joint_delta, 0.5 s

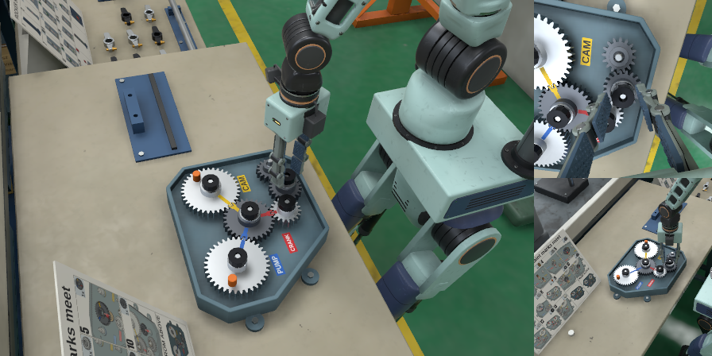R joints -12 9 -20 145 6 26 -127, 299 -32 101, 0 0 -100, -91 -41 1, 40. Torso joints 405. Base. Camera 605 551 828, -27 -60 -75, -94 34 7

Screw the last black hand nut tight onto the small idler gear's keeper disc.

R500500500500500500500478
